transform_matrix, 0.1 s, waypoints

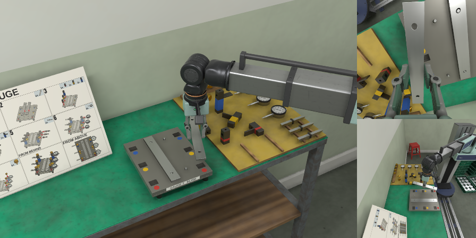R 525 -546 110, 0 0 -100, 94 -35 0, 30. Base. Camera 1013 339 926, -35 -72 -60, -89 45 -3
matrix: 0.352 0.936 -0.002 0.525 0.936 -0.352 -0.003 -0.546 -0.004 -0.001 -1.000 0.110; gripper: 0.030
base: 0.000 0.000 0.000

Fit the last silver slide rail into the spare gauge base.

matrix: 0.136 0.991 -0.001 0.573 0.991 -0.136 -0.004 -0.555 -0.004 0.000 -1.000 0.103; gripper: 0.000
base: -0.001 0.000 0.000
